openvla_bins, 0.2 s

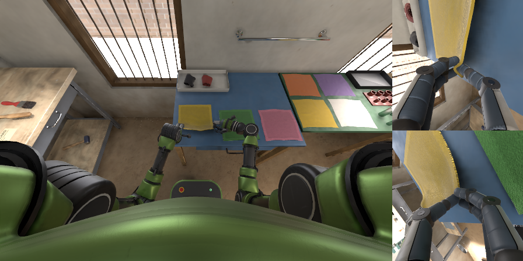R 124 -20 856, -52 8 85, 68 64 35, 0, tips 0 -5 143, 12 3 144, -12 8 146. L -98 -19 855, 13 -40 91, -11 90 42, 0, tips 0 6 146, 12 -6 148, -12 -6 148. Base. Head 0 63. Camera 1575, 0 -45 -89

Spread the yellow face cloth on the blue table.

128 141 130 126 128 124 0 128 128 128 128 128 128 128 128 128 128 141 131 125 127 128 1 128 128 128 128 128 128 128 128 128 128 128 128 128 128
